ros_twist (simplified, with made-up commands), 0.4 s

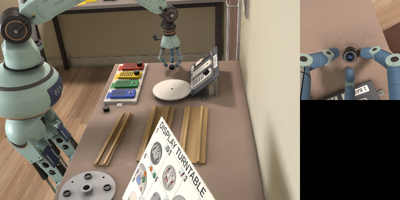R 568 278 32, 0 1 -100, 87 49 0, 41, tips 0 -28 146, 24 14 146, -25 14 146. Base. Camera 728 -1278 803, -15 84 -53, 99 12 -10

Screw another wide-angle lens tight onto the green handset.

twist: {linear: {x: 0.000, y: 0.000, z: -0.026}, angular: {x: 0.00, y: 0.00, z: 0.01}}
gripper: {position: 0.041}
thumb: {thumb_x: 0.000, thumb_y: 0.000, thumb_z: 0.000}
index: {index_x: 0.000, index_y: 0.000, index_z: 0.000}
middle: {middle_x: 0.000, middle_y: 0.000, middle_z: 0.000}
cmd_vel: {linear: {x: 0.000, y: 0.000}, angular: {z: 0.000}}
